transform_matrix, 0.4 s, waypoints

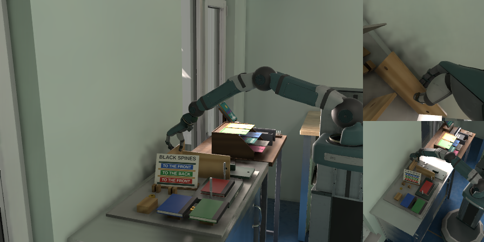R 26 -761 124, -18 -4 -98, 19 -98 0, 26, tips 15 27 125, 21 68 126, 4 67 125. Base. Camera 1533 191 667, -83 -51 -22, -52 86 -2
matrix: 0.965 0.189 -0.181 0.026 0.185 -0.982 -0.037 -0.761 -0.185 0.002 -0.983 0.124; gripper: 0.026; thumb: 0.015 0.027 0.125; index: 0.021 0.068 0.126; middle: 0.004 0.067 0.125
base: 0.000 0.000 0.000

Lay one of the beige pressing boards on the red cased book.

matrix: 0.965 0.189 -0.180 0.026 0.186 -0.982 -0.037 -0.761 -0.184 0.003 -0.983 0.124; gripper: 0.013; thumb: 0.015 0.034 0.125; index: 0.021 0.062 0.126; middle: 0.004 0.062 0.125
base: 0.000 0.000 0.001
